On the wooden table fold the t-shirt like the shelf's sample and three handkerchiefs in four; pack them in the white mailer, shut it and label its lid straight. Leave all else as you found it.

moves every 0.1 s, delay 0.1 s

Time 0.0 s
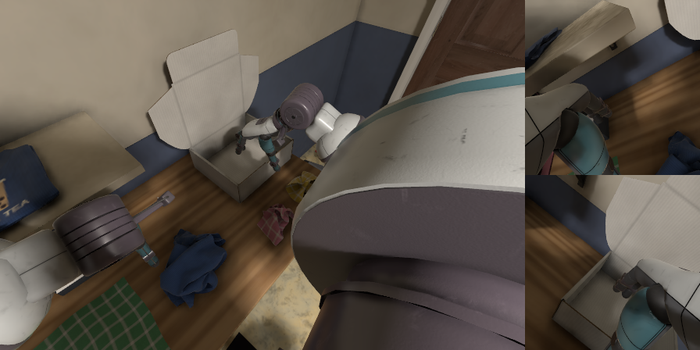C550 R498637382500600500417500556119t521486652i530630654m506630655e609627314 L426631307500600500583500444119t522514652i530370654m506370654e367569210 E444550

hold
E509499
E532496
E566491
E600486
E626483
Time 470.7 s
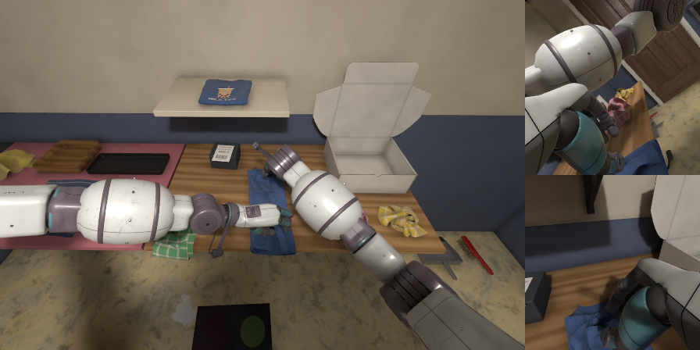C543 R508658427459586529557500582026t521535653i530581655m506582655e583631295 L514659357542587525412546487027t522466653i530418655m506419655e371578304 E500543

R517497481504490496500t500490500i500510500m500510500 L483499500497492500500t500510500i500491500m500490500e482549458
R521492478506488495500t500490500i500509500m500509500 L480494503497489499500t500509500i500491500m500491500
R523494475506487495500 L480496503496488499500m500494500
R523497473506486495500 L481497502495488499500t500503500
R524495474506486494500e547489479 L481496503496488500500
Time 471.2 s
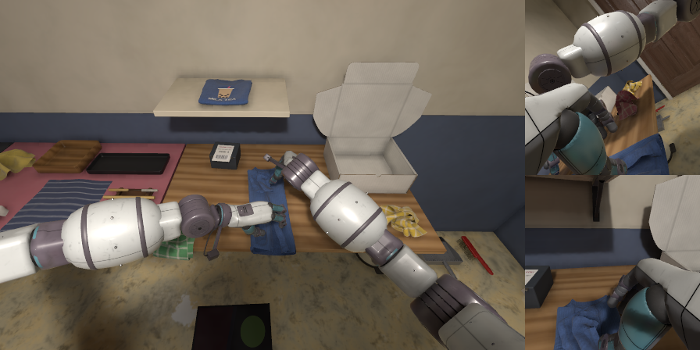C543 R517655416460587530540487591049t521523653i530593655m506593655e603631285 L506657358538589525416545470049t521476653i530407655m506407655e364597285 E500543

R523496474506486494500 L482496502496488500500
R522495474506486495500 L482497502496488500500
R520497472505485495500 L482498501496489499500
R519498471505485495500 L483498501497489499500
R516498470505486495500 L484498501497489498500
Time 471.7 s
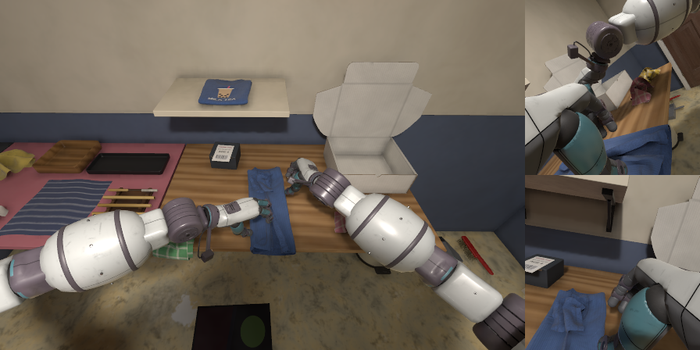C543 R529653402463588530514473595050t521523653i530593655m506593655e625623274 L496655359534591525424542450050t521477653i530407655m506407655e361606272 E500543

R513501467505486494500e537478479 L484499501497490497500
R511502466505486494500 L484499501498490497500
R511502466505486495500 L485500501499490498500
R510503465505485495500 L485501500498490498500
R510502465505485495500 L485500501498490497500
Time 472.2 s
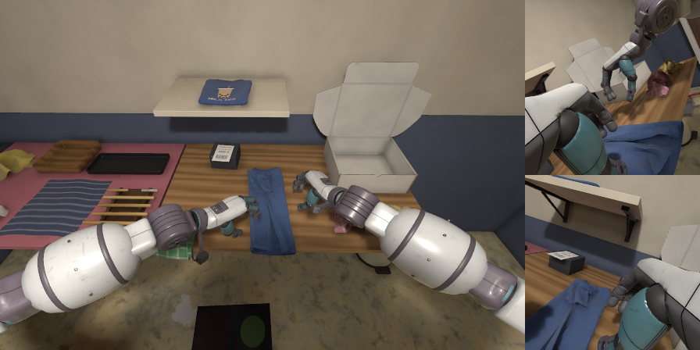C543 R535654384465589530487464592050t521523653i530593655m506593655e642612262 L488655359533590527437543435050t521477653i530407655m506407655e360612261 E500543

R509502465505486494500 L485500501498490497500
R509503465505486494500 L486501500498490498500
R509503466505486495500 L486500501499490498500
R508502472503488496500 L488501501499492498500
R505502479502491497500 L492501500499494498500
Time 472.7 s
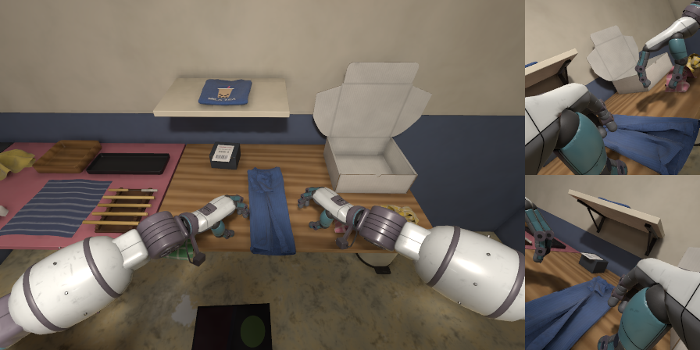C543 R540655366467589530461458582050t521523653i530593655m506593655e655600253 L481655360533590529452543423050t521477653i530407655m506407655e360618251 E500543

R503501490 L496500501
hold
hold
hold
R497501505498502500500t500499500i500501500m500501500e497500508 L503501505498497499500t500501500m500499500
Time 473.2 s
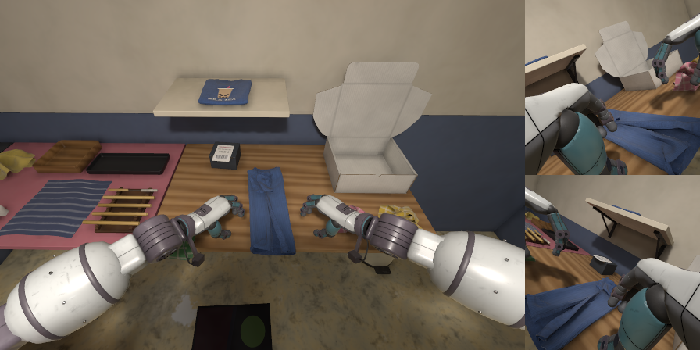C543 R541655362467590530456457579050t521523653i530593655m506593655e656597252 L479655360533589530455543421050t521477653i530407655m506407655e360618249 E500543

R493502511496504501500t500496500i500504500m500504500 L505502511495495498500t500505500i500496500m500496500
R488503519493507503500t500492500i500508500m500508500 L507503519492492497500t500508500i500492500m500492500
R485505523490510504500t500490500i500510500m500510500 L508504525491490497500t500511500i500490500m500490500
R483504525489511504500t500488500i500511500m500511500 L510506527490489496500t500511500i500489500m500489500
R483504525489511503500t500488500i500511500m500511500 L509505527490489496500t500512500i500489500m500489500
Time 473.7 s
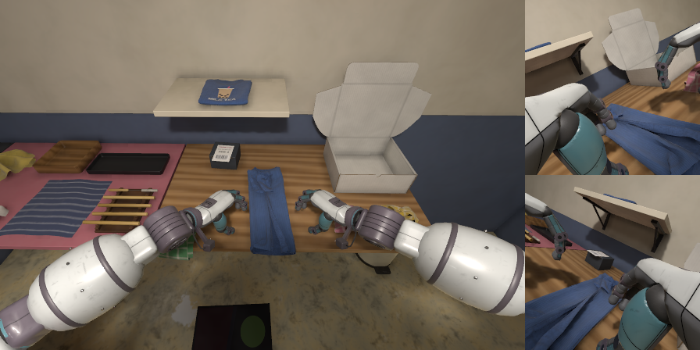C543 R536657370466591523467466588067t521515653i530602655m506602655e649604262 L482657368534591523468535412067t521486654i530398655m506398655e370626257 E500543

R484504525490511503500t500488500i500512500m500512500 L509505526489489496500t500512500i500489500m500489500
R484504525490511504500t500488500i500512500m500512500 L509504527490489496500t500512500i500489500m500489500e527511523
R484505525490511504500t500488500i500511500m500512500 L510505527490489496500t500511500i500489500m500489500
R483504525490511503500t500491500i500508500m500509500 L509505527490489497500t500509500i500491500m500491500
R483506524490511503500 L509506526490488497500
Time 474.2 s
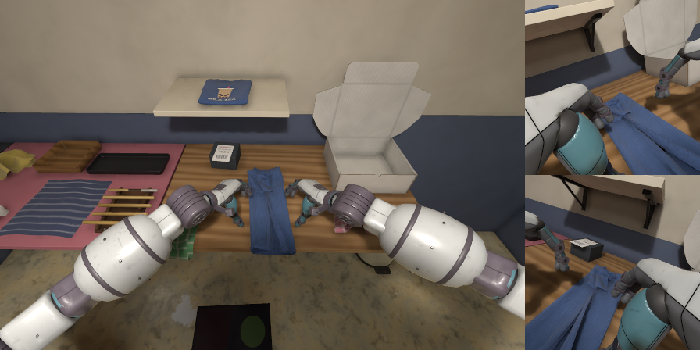C543 R528659382463592513485481597100t521498653i530619655m506618655e638611272 L487659381537592513486520403099t521502654i530382655m505383655e382631266 E500543

R483506524491510503500e473510524 L509506526490489497500
R483510524493507503500 L511511525493492497500
R483513523496505501500 L512514525496495498500
R483520520 L512521521
R485522517500501500500 L511522518
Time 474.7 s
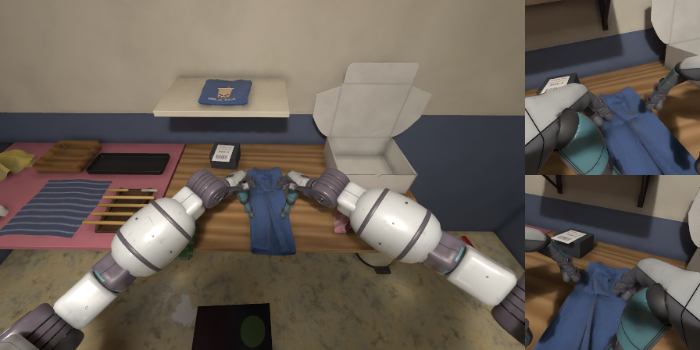C543 R518665395459591504501496600110t521493653i530623655m506623655e621618285 L494665395541591505502504400110t521507654i530377655m505377655e399635278 E500543

R491521511 L507522511
R496516505 L504518504
R499509501 L501510500
hold
hold
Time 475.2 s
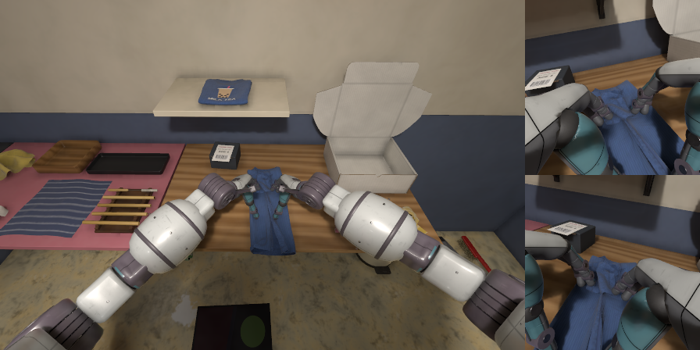C543 R514673399459591504501496600110t521493653i530623655m506623655e616621286 L496673399541591505503505400110t521507654i530377655m505377655e403637278 E500543

hold
hold
hold
R500501500 L500501500
R500502500 L500502500
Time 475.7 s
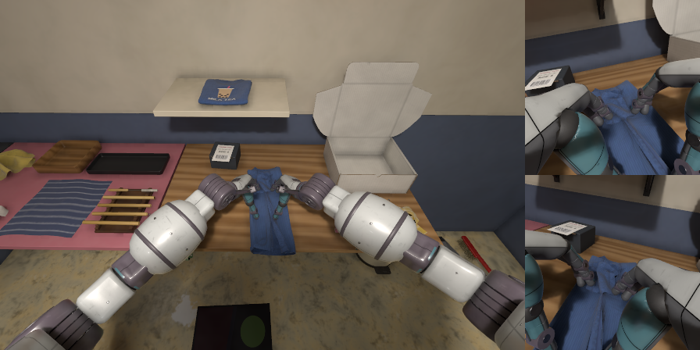C543 R514673399459591505501495600110t521493653i530623655m506623655e616621286 L496673399541591506503505400110t521507654i530377655m505377655e403637278 E500543

R500503500 L500504500e499498502
R500503500 L500504501
R500503500 L500503501t500499500i500501500
R500504500 L500503500t500495501i500504501m500502500
R501504500 L500503500t500493501i500505501
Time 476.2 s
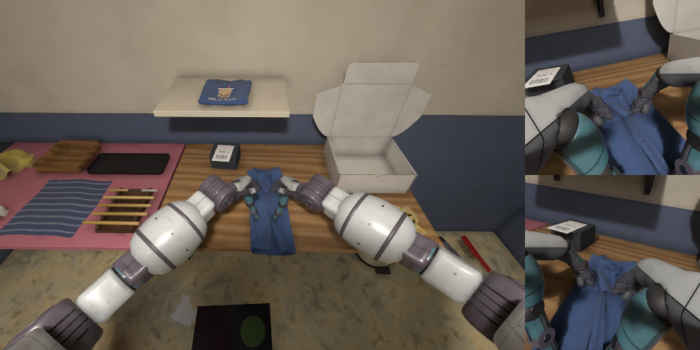C543 R514675399459591505501495600110t521493653i530623655m506623655e616622286 L496675399541591505503505400108t521506654i530378655m505377655e403637278 E500543

R501504500 L500503500t500495501
R500500500m500500499 L500500500t500499500i500501500
L500499500t500499500
hold
Lm500501500
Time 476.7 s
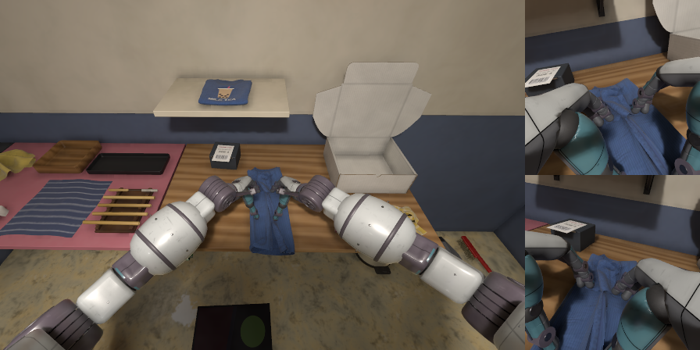C543 R514675399459591505501495600110t521493653i530623655m506624654e616622286 L496675399541591505503505400102t522502654i530381656m506378655e403637278 E500543

Lm500502500
Rm499499501
Lt500502500m500501500
Li500499500
R500501500 L500501500t500503499i500499499
R500502500 L501501500
L501502500i500499499m500499500
R502502500 Lm501500500
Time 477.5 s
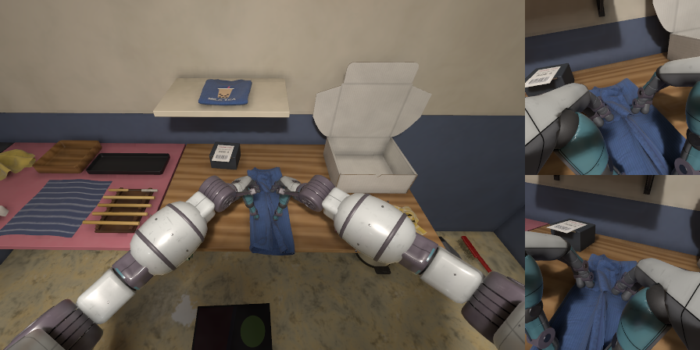C543 R514675399459591505501495600110t521493653i530623655m506623655e616622286 L496676399541591506503505400104t522504654i530381655m506380655e403637278 E500543

R504502500 Lm500501500
R505502500 L499501500499500500500
R506503500
R508503501 L499502501
R509504501
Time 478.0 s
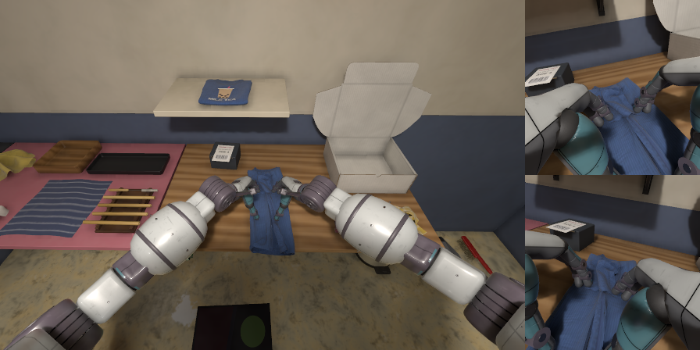C543 R516675399459591505501495600110t522493653i530623655m506623655e617621285 L496676399541591505503504400105t522505654i530380654m506379655e403637279 E500543

R509504501 L499501500i500501500
R509504500
R509505500 L498502501
R508505500t497500500
R507505501m497499500
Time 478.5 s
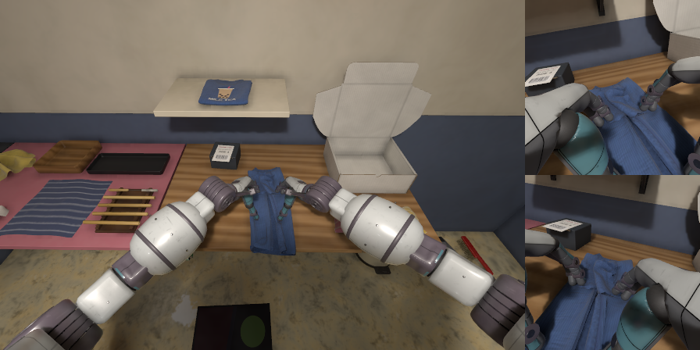C543 R520675399459591505501495600110t524492653i530623655m507623655e619621284 L496676399541591505502505400104t522505653i530381655m507380654e403637279 E500543

R507505501
Rt496501500 L499502501
Rt495501500
Rm496500500
Rt494501499
Rm496499500
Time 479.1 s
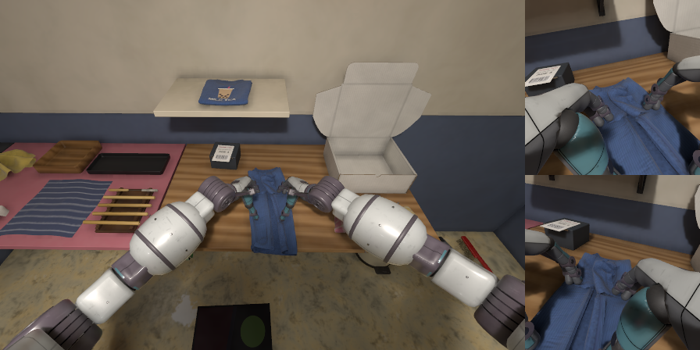C543 R521675400459591505501495600110t523492654i530623655m506624654e620620284 L496676399541591505502505400104t522505653i530381655m507380654e403637279 E500543

Rt494501499
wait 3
Rm497499501
hold
hold
Rm498499501
Rt495502501
R503505499 L499502499
R503505498t496502500 L499502498
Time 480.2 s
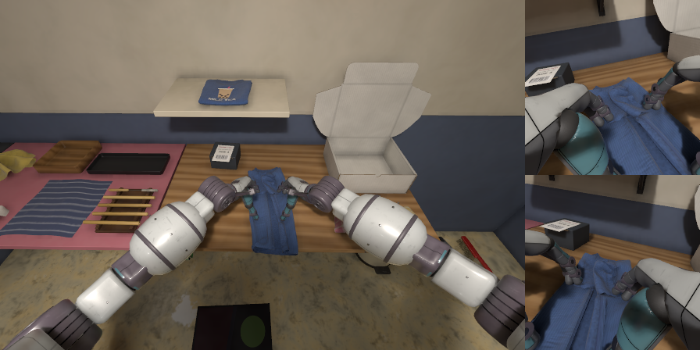C543 R521675400459591506501494600110t521493653i530623655m506623655e620620284 L496676399541591505502505400104t522505653i530381655m507380654e402637278 E500543

R502505495t499501500i500501500m499500500 L499502496
R502505493t500504501i500498501m500498500 L499502493
R502505491t500508502i499494501m500495500 L499502490
R501505489t500509501i499493501 L499502489t499500500
R500505487t499509501i500494501m499495500 L499502488
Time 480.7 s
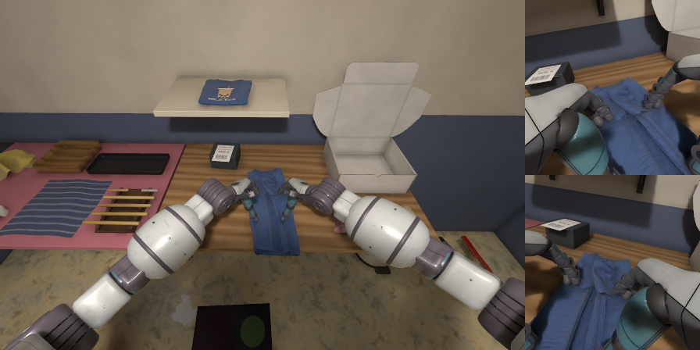C543 R522675397459591505501495600101t523500656i530619656m506623655e622621281 L495676396541591505502505400104t522505654i530381655m507379654e401638275 E500543

R500505487t499504500 L499502488
R500505489t498500499i500499500 L499502489
R500505491t498495499i500502499m499498500 L499502490
R500505492t498492498i500504498m499499500 L499502492
R501505493 L499502494
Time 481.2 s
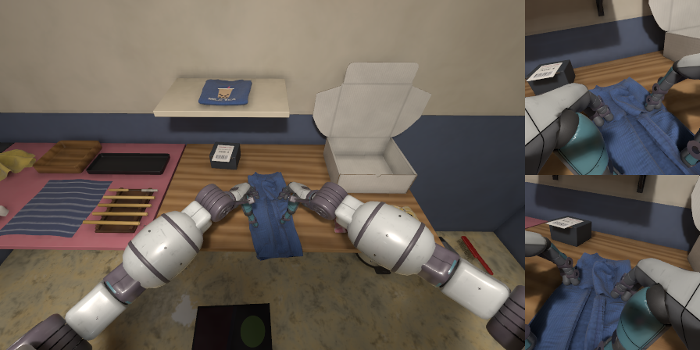C543 R522675391459591505501495600093t524506655i530616656m506621654e624621278 L495676390541591505502505400104t522504654i530381655m507379654e399639271 E500543

Rt498494498
Rt498496499m499498500
Rm499497500
hold
hold
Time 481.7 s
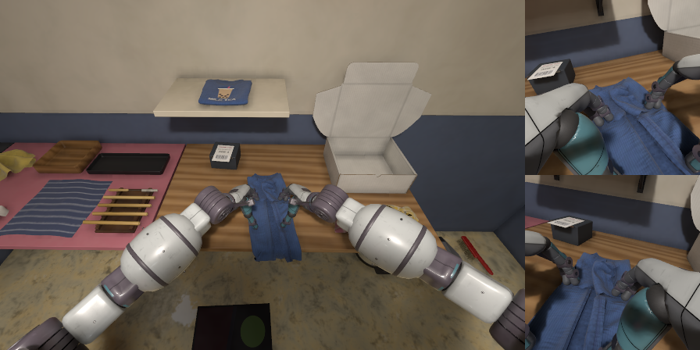C543 R522675390459591505501495600101t523499654i530619655m507622654e624622277 L495676389541591505502505400104t522504654i530381655m507379654e399639271 E500543

hold
hold
hold
Rt498498500
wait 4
R502496498t498499499 L499494498
R503487494501501500500 L497485495501499500500
R505477487506502500500e514496487 L496476488506498501500
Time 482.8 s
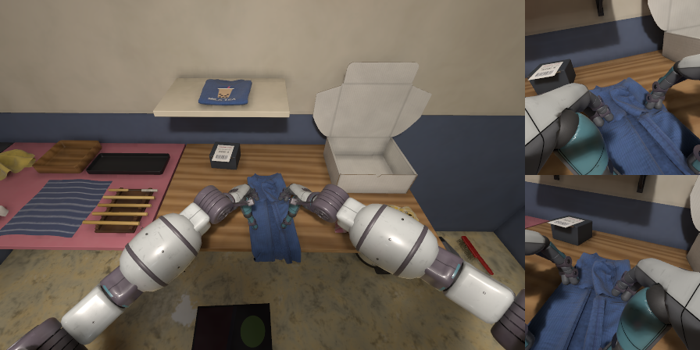C543 R522673389459591505502495600102t522497654i530619655m506620654e625621276 L495673387541591506503505400104t522505654i530381655m506380655e398639270 E500543

R506475477511502499500e517501475 L496474478511497502500t500502500i500497500m500498500
R507478468514503498500t500496500i500503500m500503500e516508464 L497477470514497502500t500503500i500496500m500497500
R505485470513502499500i500504500m500504500 L499484472513498502500m500497500
Rt500496500 L500493485507499501500
R500500498
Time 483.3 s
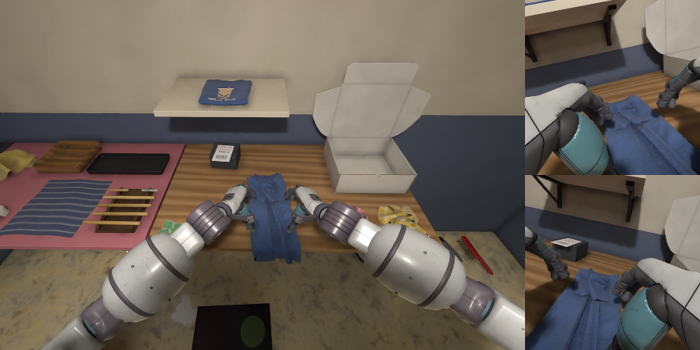C543 R525663379461589524505475597110t522493653i530623655m506623654e632623264 L493663378538589525507524403110t522508654i530377654m506377655e394643258 E500543

hold
hold
hold
hold
R500500499
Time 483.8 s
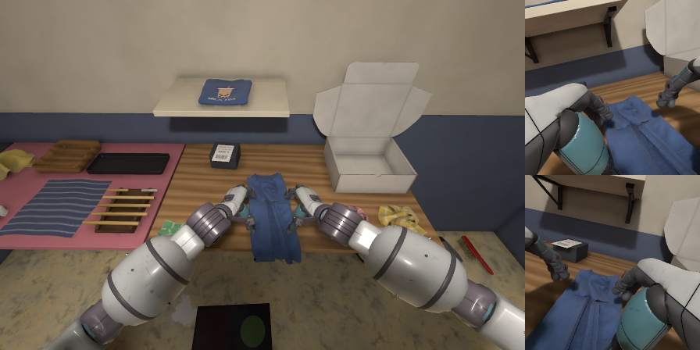C543 R525663378461589524505476597111t521492653i530623655m506623654e632623263 L493663378538589525507524403110t521508654i530377654m506377655e394643257 E500543

R501500499501500500500t500503500i500498500m500497500 L500500499501500500500t500499500i500503500m500502500
R503497492504501501500t500505500i500494500m500494500 L499497492504499500500t500495500i500506500m500505500
R505493483508501502500t500505500i500491500 L498493483508498500500t500492500
R508488472513502502500t500505500i500496500m500494501 L498488473512497499500t500491500i500505500m500505500
R510486466516502502500t500505500i500496500m500495500 L498486467515496499500t500497499i500505500m500505500
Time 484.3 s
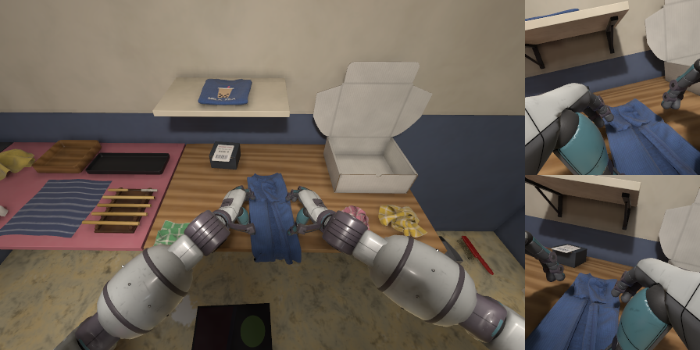C543 R527660372460585534507466594098t522498653i530615655m506617654e635626252 L493660372538586535509534406097t522500654i530383655m506382655e394646247 E500543

R509488465517503503500t500501500i500501500m500499500e503516442 L498488466516496499500t500498500
R509491469517501503500t500504501i500496500m500499500 L498492469516498500500t500499500m500501500
R507496474516496501500t500501500i500499500m500499500 L498497475515502501500t499500500m500501500e498503457
R506501478514491499500t500504500 L499501479513507502500t500499500i500501500e489496467
R504505481513489498500t500508500i500497500m500497500 L500505481513510503500t500495501i500504501m500502500e487494472
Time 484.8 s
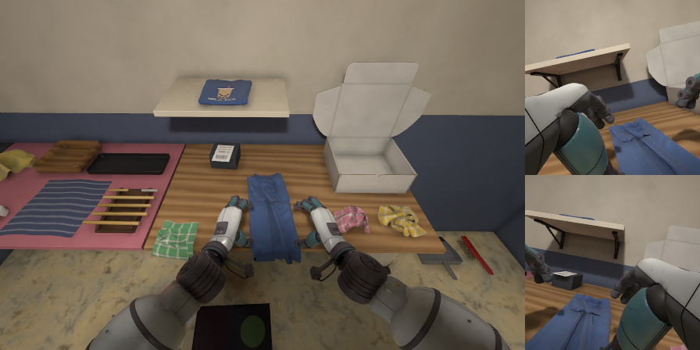C543 R531655359456572555504441581091t522503654i530613655m506614654e636630227 L491655358538574556508557418091t521498653i530387655m506386655e393650224 E500543

R504508483512488497500t499498500i500501500m500499500 L500508482512510504500t500490501i500507501m500503500
R503509483512487497500t499498500i500500499 L500509483512510504500t500500499i500499500m500501500
R503508484513487498500i500501500 L500508483512510503500t500503499
R503510483513488498500 L500510483512511503500t500506499m500499500
R504510483512488497500 L499509483512511504500
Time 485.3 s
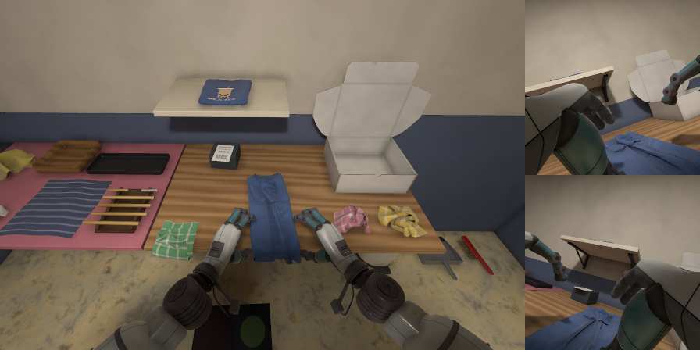C543 R533659350447561559484425564090t521503654i530613655m506613654e628637206 L491659349545563563490574433088t521496653i530388655m506387655e391648209 E500543

R504509484512488497500 L499509484512510504500
R504509485512488498500 L499510484512510503500
R504510485512488498500e465517481 L500511484512510503500
R503509485512488498500e472513489 L500511485512510503500
R501512486512490499500 L500513486512509502500
